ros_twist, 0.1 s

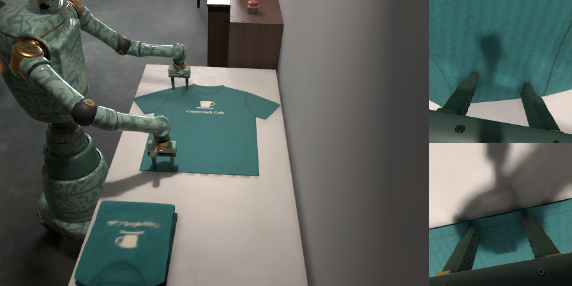R 530 -307 15, 0 -1 -100, -100 1 0, 60. L 537 312 14, 0 0 -100, -100 0 0, 60. Base. Camera 757 -1540 1168, -1 77 -64, 100 3 2

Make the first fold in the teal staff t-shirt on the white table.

right_twist: {linear: {x: -0.006, y: -0.003, z: -0.003}, angular: {x: 0.00, y: 0.00, z: 0.00}}
right_gripper: {position: 0.053}
left_twist: {linear: {x: -0.003, y: 0.007, z: 0.008}, angular: {x: 0.07, y: 0.03, z: -0.09}}
left_gripper: {position: 0.052}
cmd_vel: {linear: {x: 0.000, y: 0.000}, angular: {z: 0.00}}
